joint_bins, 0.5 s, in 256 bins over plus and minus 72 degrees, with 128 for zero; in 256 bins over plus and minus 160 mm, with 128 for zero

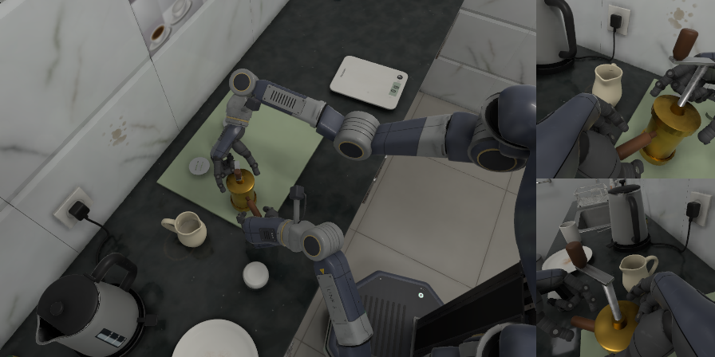R joints 10 65 -1 30 57 -100 -32, 605 -118 1022, -50 49 -72, 70 72 0, 55, tips 15 -1 124, 15 95 125, 6 43 74, -10 40 66, -22 39 59. L joints 11 31 -58 98 -7 -69 99, 545 -54 991, 34 -62 -71, -87 -49 0, 26, tips 15 -19 124, 15 -75 125, 6 -44 74, -10 -40 66, -22 -39 60. Torso joints 636. Base. Camera 379 317 1881, 16 -46 -87, -96 -27 -3

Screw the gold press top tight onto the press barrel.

129 109 131 163 124 135 153 82 128 135 128 128 120 128 128 128 128 128 128 128 128 128 128 128 128 128 128 127 128 128 34 128 121 128 128 136 128 128 128 128 128 128 128 128 128 128 128 128 128 128
